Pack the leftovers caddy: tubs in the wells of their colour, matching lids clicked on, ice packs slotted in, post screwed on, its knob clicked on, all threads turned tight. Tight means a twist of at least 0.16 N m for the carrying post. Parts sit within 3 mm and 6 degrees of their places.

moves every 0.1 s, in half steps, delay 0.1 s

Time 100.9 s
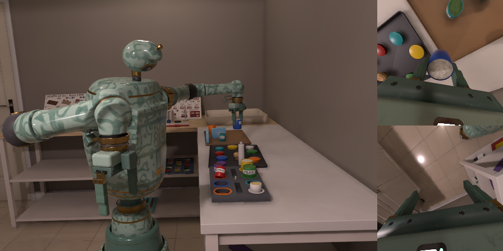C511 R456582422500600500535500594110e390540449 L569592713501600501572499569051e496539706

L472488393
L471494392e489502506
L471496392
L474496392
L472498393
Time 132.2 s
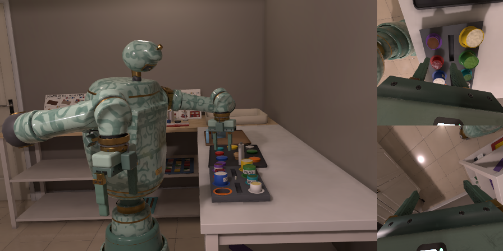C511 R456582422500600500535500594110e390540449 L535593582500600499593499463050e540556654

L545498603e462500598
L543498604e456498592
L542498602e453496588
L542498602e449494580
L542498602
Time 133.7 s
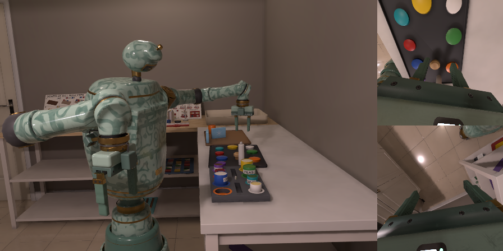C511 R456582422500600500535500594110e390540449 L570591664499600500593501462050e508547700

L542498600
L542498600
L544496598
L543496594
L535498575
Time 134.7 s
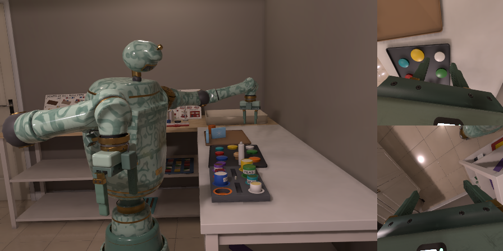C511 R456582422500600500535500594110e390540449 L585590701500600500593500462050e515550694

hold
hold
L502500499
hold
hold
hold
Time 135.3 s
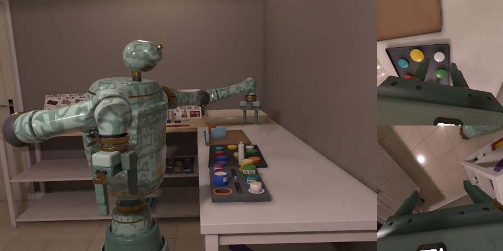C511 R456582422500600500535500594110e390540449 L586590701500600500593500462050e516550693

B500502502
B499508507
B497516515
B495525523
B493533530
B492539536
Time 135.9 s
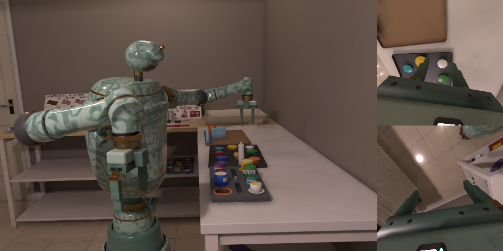C511 R466582431500600500530500595110e401540458 L581590718500600500595500467050e510550710

L498500501 B491544540
B490547543
B490548545
B490548545
B490546542
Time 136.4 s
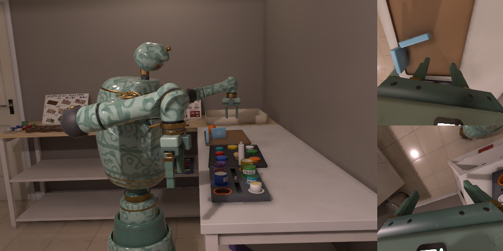C511 R493582465500600500515500599110e425540480 L561590765500600500598500483050e491550747

B491542538
B493537533
B495530527
B496521520
B497512511
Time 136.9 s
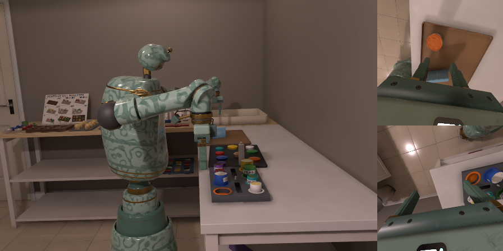C511 R510581494500600500502500600110e439540499 L540591800500600500600500495050e475550771

hold
hold
hold
hold
hold
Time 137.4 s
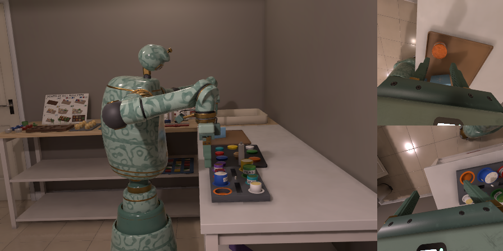C511 R511582496500600500501500600110e440540500 L538590803500600500600500496050e474550772

hold
hold
L500516500500500500517
L498536501
L497552500
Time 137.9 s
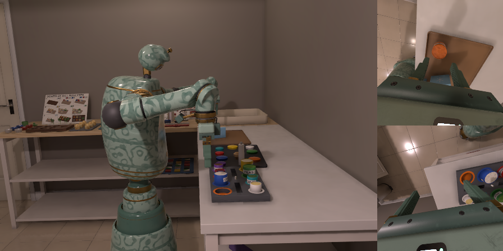C511 R511582496500600500501500600110e440540500 L538593803500600500600500496067e474551772

L497558500
L500552500
L500538500
L500520500
L498508501
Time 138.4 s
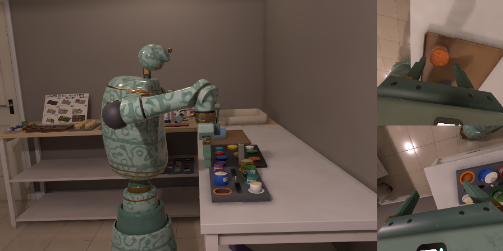C511 R511582496500600500501500600110e440540500 L538606803500600500600500496067e473554772

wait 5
L498498501
hold
hold
hold
L497516500
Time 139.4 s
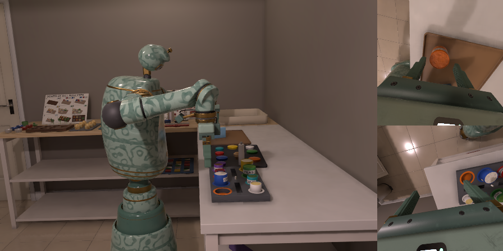C511 R511582496500600500501500600110e440540500 L537606803500600500600500496067e472554772

L494534499
L494544499
L497544500
L500534500
L500522500
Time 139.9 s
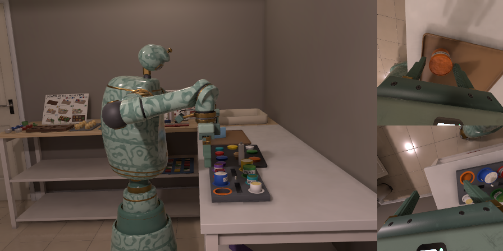C511 R511582496500600500501500600110e440540500 L536616803500600500600500496067e472558772

L500510500
hold
L499500498
L499500498500500500460
L500500500500500500460
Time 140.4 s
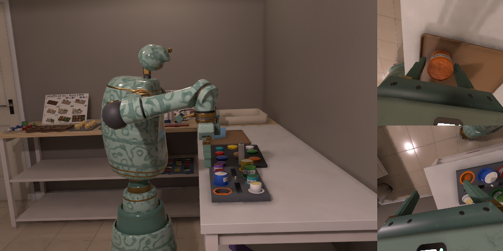C511 R511582496500600500501500600110e440540500 L537618803500600500600500496065e472558772

L498500501500500500460
L500500500500500500490
L500496500500500500490
L500480500500500500490
L498462501
L498454501
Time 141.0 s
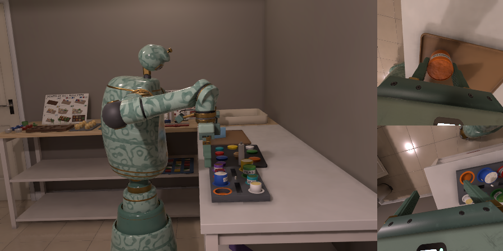C511 R511582496500600500501500600110e440540500 L537615803499600500600501496052e472557772

L500456500
L500474500
hold
L499498498
hold
hold
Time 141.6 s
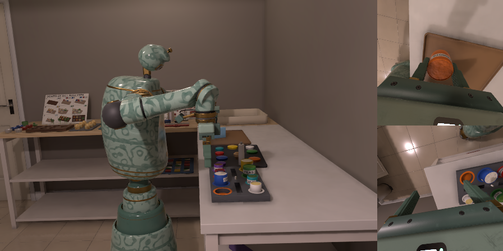C511 R511582496500600500501500600110e440540500 L537608803499600500600501496052e472555772

L501472494
L500448484
L501442453
L500450420499500498500
L500464399
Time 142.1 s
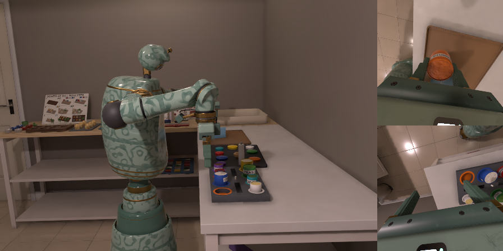C511 R511582496500600500501500600110e440540500 L537598794500600501600500496052e468550774

L500480392
L501490388
L501492388
L501490388
L501490388
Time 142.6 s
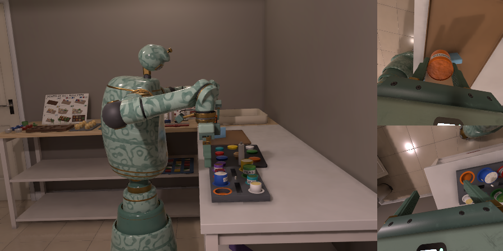C511 R511582496500600500501500600110e440540500 L538594764500600501600500496052e467549775

L503492387
L501492388
L501490388
L501490388500500500500
L503490387
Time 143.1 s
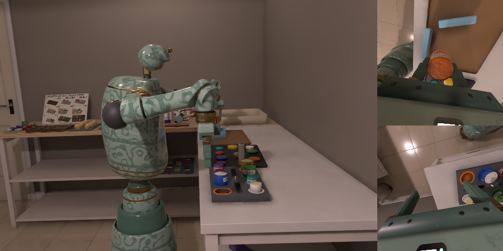C511 R511582496500600500501500600110e440540500 L538592734500600500600500497052e478554770

L503490387
L501490388
L501490391
L503490389
L503490389
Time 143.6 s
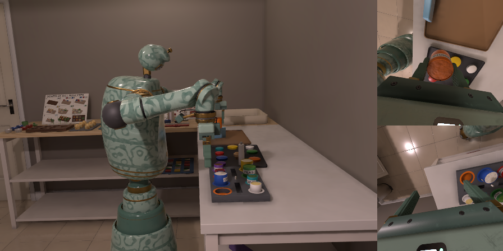C511 R511582496500600500501500600110e440540500 L539589704500600501600500497052e497555759

L503490389
L500490389e567494427
L500490389e563496423
L501490391e558492416
L503490389e554488412
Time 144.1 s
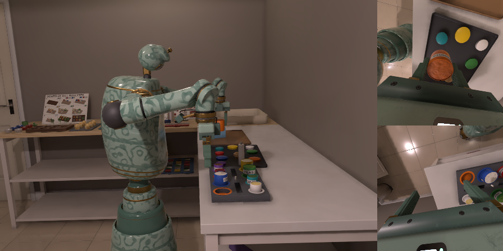C511 R511582496500600500501500600110e440540500 L540587674500600501600500497052e515552739

L503490389499500498500e548488407
L503490389e540488403
L503488389e533488401
L500490389e525490397
L503490389e516492396
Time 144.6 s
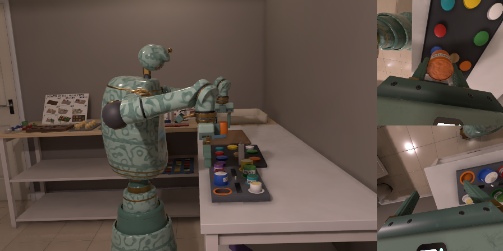C511 R511582496500600500501500600110e440540500 L540585644500600501600500497052e526548712

L504490391e509492394
L502492395
L501492416
L500492440
L500496469
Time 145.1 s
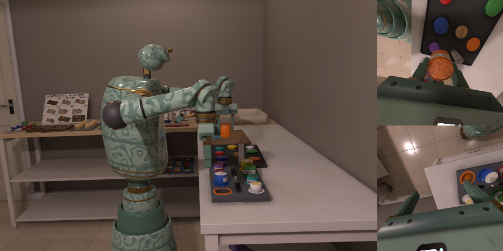C511 R511582496500600500501500600110e440540500 L541583620500600501600500497052e526545688

hold
hold
hold
hold
hold
B500499499
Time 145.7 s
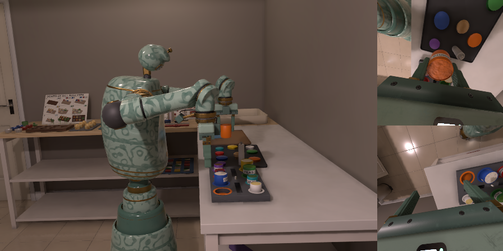C511 R511582496500600500501500600110e440540500 L541583618500600500600500497052e526545687

B500493496
B501485492
B501478488
B501471483
B501464480
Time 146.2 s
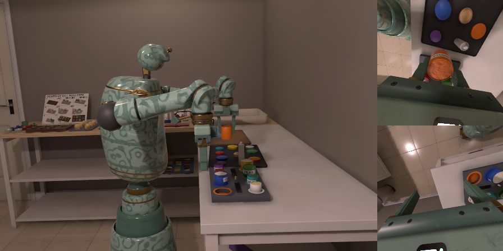C511 R506582484500600500505500600110e435540490 L540583605500600500600500493052e528545674

B501459477
B501455474
B502452473
B502450472
B501450472
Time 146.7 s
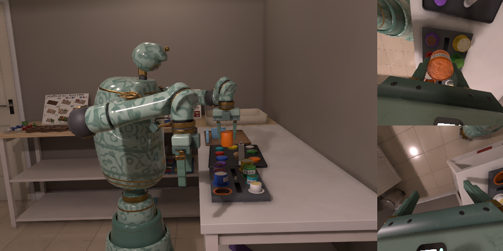C511 R490582453500600500514500599110e420540466 L536583570500600500599500483052e530545640

B501451472
B501454474
B501458476
B501462479
B501467482
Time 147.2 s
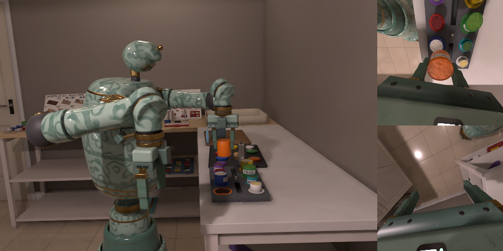C511 R472582424500600500524500597110e403540444 L528583536500600500597500474052e529545606

B501475485
B501482490
B501490495
hold
hold
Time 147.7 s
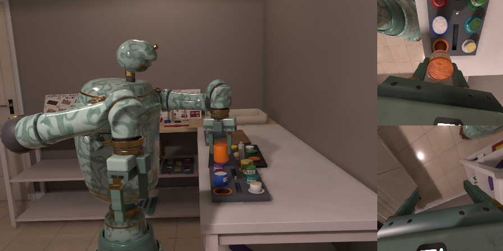C511 R465582414500600500527500596110e397540436 L525583524500600500596500471052e528545595

hold
hold
hold
hold
hold
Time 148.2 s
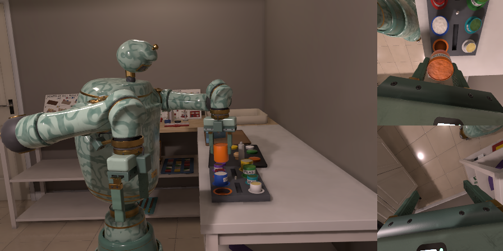C511 R465582414500600500527500596110e397540436 L525583525500600500596500471052e528545595

L501524504
L502554506
L501580504
L501594502e488578504
L498584501e485572504
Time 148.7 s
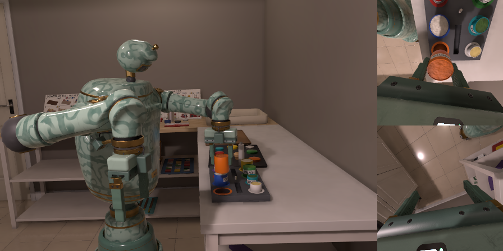C511 R465582414500600500527500596110e397540436 L526599526499600500596501471052e527558596

L497560500
L498532501
L498512501
hold
hold
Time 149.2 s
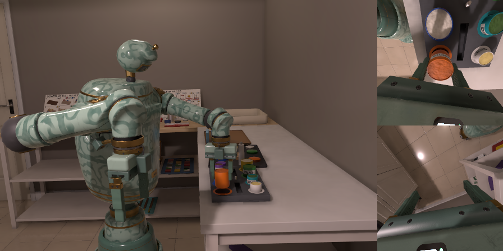C511 R465582414500600500527500596110e397540436 L526608526500600500596500471052e525565597

L499510498
L500520497
L500522500
L500520500
L498522501
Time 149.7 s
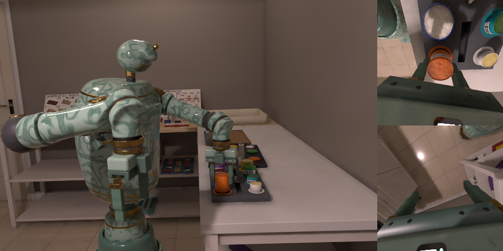C511 R465582414500600500527500596110e397540436 L526613525500600500596500471052e524568596

L498522501499500498500
L500522500
L500522500
L500512500
L498508501
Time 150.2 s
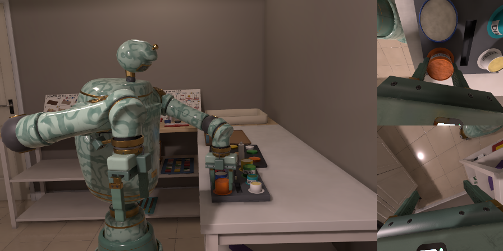C511 R465582415500600500527500596110e397540436 L526617525500600500596500471052e523571597

hold
hold
L498496501
L498482501
L500468500
L500462500
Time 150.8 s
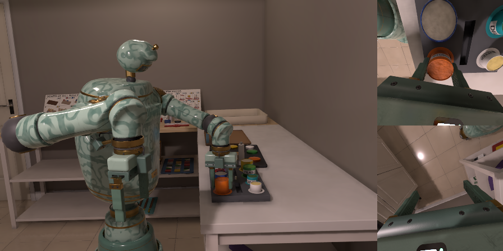C511 R465582414500600500527500596110e397540436 L526614525500600500596500471052e524569597

L498464501
L498468501e505484496
L501480502
hold
L498498501
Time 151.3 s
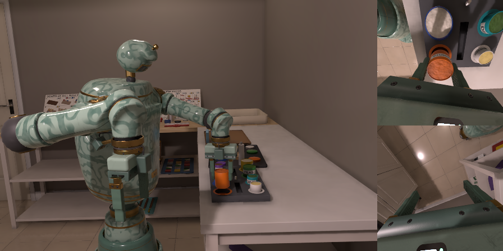C511 R465582414500600500527500596110e397540436 L526608525500600500596500471052e525565596

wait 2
L500498500
L500500500
L498508501
L496518501
L497520500
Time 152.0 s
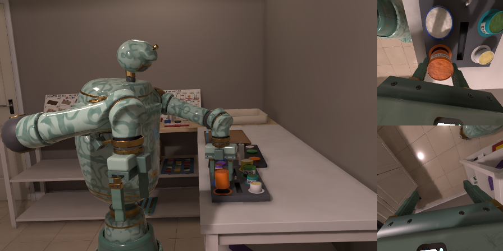C511 R465582414500600500527500596110e397540436 L526609525500600500596500471052e525567597

L500520500
L500520500
L498520501
L498520501
L500520503
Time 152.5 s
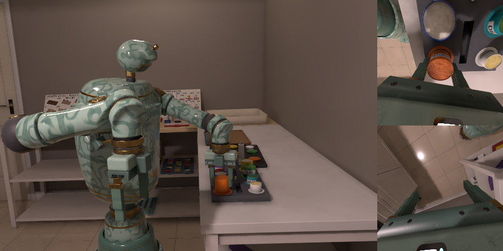C511 R465582414500600500527500596110e397540436 L525615525500600500596500471052e523571597

L500512500
L500502500
L500502500500500500500
hold
L500502500500500500510
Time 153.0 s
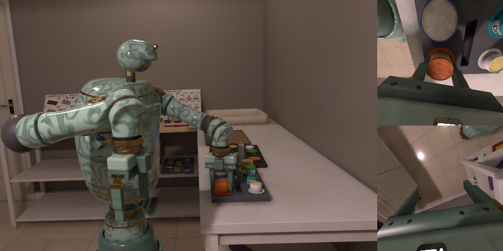C511 R465582414500600500527500596110e397540436 L525617525500600500596500471052e523571597

hold
hold
hold
L498494501
L498472501
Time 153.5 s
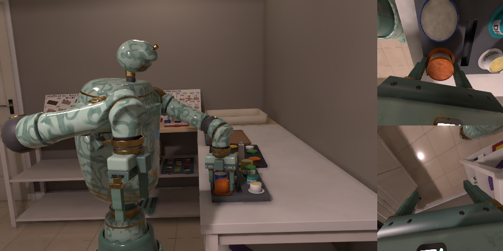C511 R465582414500600500527500596110e397540436 L525617525500600500596500471062e523571597

L501450507
L504444533
L505452563
L509472590e529488583
L509492606e522504600
